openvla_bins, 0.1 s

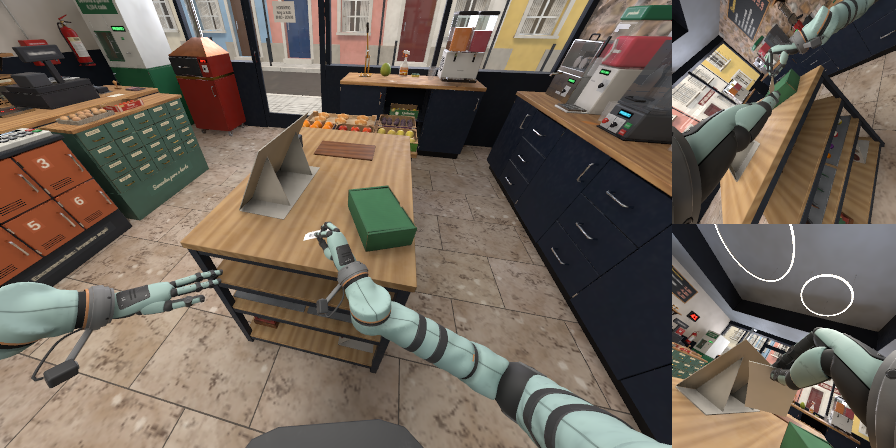R -38 28 535, -51 -23 83, -2 -96 -28, 0, tips 13 33 104, 18 42 105, 3 46 104. L -296 170 444, 21 58 78, -72 63 -28, 24, tips 47 -87 63, 22 -119 84, 4 -129 86. Base. Camera 1418, 0 -74 -67

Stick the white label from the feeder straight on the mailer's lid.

128 128 128 128 128 128 0 128 128 128 128 128 128 128 128 128 128 128 128 128 128 128 76 128 128 128 128 129 129 128 128 128 128 110 132
